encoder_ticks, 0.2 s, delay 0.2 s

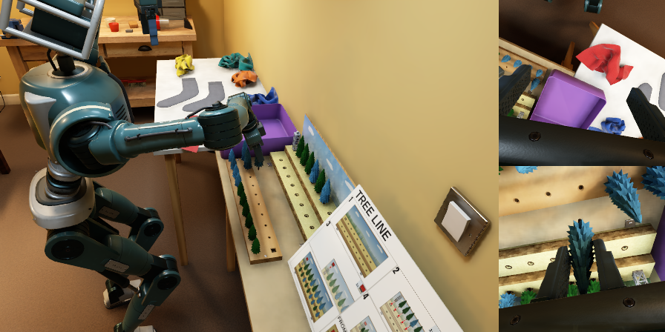R joints 108 34 -116 101 -98 67 -100, 528 -157 100, 33 -7 -94, 19 98 0, 28. L joints 155 31 -99 99 149 -106 72, 269 104 445, 0 0 -100, 0 100 0, 110. Torso joints 331. Base. Camera 86 -974 758, 35 71 -61, 90 -42 3
3282,2435,725,3202,932,2815,909,28,3806,2399,923,3170,3743,847,2869,110,331,0,0,2048

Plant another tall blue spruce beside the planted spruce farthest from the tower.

3311,2555,706,3155,967,2812,746,25,3806,2399,924,3171,3743,847,2869,110,331,0,0,2048
